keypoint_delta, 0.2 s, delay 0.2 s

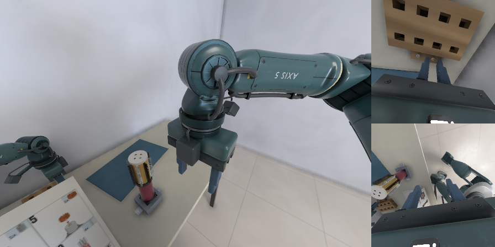R 23 226 174, -1 100 0, 80 1 -60, 64. L -525 483 336, 1 100 0, -85 0 53, 18. Base. Head -9 29. Camera 530, 0 49 87, 100 0 0

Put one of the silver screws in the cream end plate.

R500500500 L500518500499501500499501500 B500500500
